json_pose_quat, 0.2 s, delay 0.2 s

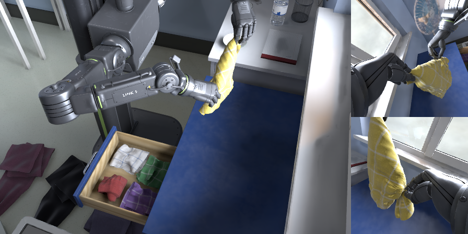R 446 -245 410, 12 44 -89, 98 8 17, 0, tips 13 38 102, 18 48 105, 4 45 104, -10 42 102, -23 44 92. L 488 -110 536, 1 -12 -99, -53 84 -10, 0, tips 12 -35 106, 17 -43 106, 3 -40 106, -10 -38 102, -23 -40 91. Base. Camera 606 -992 1217, -23 60 -77, 95 32 -3
{"right": {"position": [0.446, -0.245, 0.410], "rotation": [0.104, -0.644, -0.729, -0.208], "gripper": 0.000, "thumb": [0.013, 0.038, 0.102], "index": [0.018, 0.048, 0.105], "middle": [0.004, 0.045, 0.104], "ring": [-0.010, 0.042, 0.102], "little": [-0.023, 0.044, 0.092]}, "left": {"position": [0.488, -0.110, 0.536], "rotation": [0.014, 0.274, -0.960, 0.058], "gripper": 0.000, "thumb": [0.012, -0.035, 0.106], "index": [0.017, -0.043, 0.106], "middle": [0.003, -0.040, 0.106], "ring": [-0.010, -0.038, 0.102], "little": [-0.023, -0.040, 0.091]}, "base": [0.000, 0.000, 0.000]}

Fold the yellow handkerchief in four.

{"right": {"position": [0.461, -0.245, 0.398], "rotation": [0.132, -0.633, -0.730, -0.221], "gripper": 0.023, "thumb": [0.012, 0.019, 0.104], "index": [0.017, 0.061, 0.105], "middle": [0.004, 0.060, 0.105], "ring": [-0.010, 0.060, 0.103], "little": [-0.024, 0.061, 0.092]}, "left": {"position": [0.488, -0.110, 0.537], "rotation": [0.004, 0.254, -0.965, 0.057], "thumb": [0.015, -0.061, 0.095], "index": [0.016, -0.029, 0.100], "middle": [0.004, -0.032, 0.102]}}
